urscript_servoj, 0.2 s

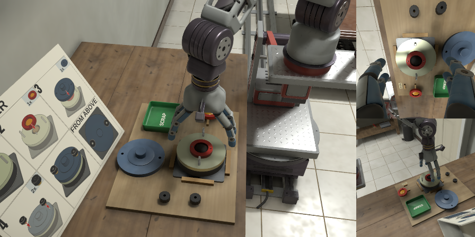R joints 33 32 96 0 52 57, 785 -318 114, -1 0 -100, 0 -100 0, 126, tips 19 -71 147, 18 72 147, -18 71 147, -18 -71 147. Torso joints 351. Base. Camera 1399 -283 720, -73 -11 -67, -15 99 0
servoj([0.5815, 0.5650, 1.6783, -0.0016, 0.9042, 0.9945])
rq_move(0)
set_thumb([0.019, -0.071, 0.147])
set_index([0.018, 0.072, 0.147])
set_middle([-0.018, 0.071, 0.147])
set_ring([-0.018, -0.071, 0.147])
set_torso([0.351])
set_base([0.000, 0.000, 0.0000])

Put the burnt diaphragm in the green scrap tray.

servoj([0.5829, 0.5670, 1.6763, -0.0005, 0.9051, 0.9960])
rq_move(11)
set_thumb([0.019, -0.066, 0.147])
set_index([0.018, 0.067, 0.147])
set_middle([-0.018, 0.066, 0.147])
set_ring([-0.018, -0.066, 0.147])
set_base([0.000, 0.000, 0.0001])
